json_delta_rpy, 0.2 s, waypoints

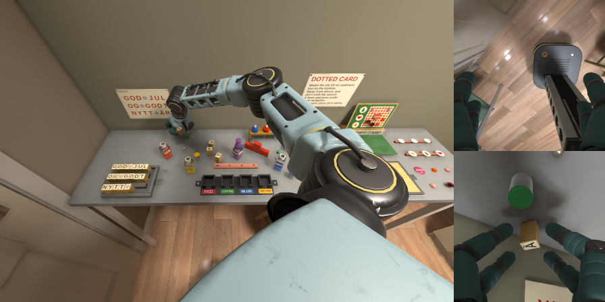R 665 -323 54, 40 -9 -91, 22 98 0, 34, tips 19 -25 131, 19 25 131, -19 25 131, -19 -25 131. L 282 259 297, 0 0 -100, 0 -100 0, 112, tips 19 66 131, 19 -66 131, -19 -66 131, -19 66 131. Base. Head -46 50. Camera 107 -55 592, 45 -46 -77, -71 -70 0

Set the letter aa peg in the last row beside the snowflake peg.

{"right": {"position": {"x": -0.3, "y": 0.1, "z": -18.8}, "grip": 0.31, "thumb": {"thumb_x": 0.0, "thumb_y": -0.1, "thumb_z": 0.0}, "index": {"index_x": 0.0, "index_y": 0.2, "index_z": -0.1}, "middle": {"middle_x": 0.0, "middle_y": 0.2, "middle_z": 0.0}, "ring": {"ring_x": 0.0, "ring_y": -0.2, "ring_z": 0.0}}, "left": {"position": {"x": 0.1, "y": -0.3, "z": 0.0}, "rotation": {"roll": 0.1, "pitch": 0.0, "yaw": 0.0}}, "base": {"forward": 0.3, "left": 0.0, "turn_left": 0.0}}
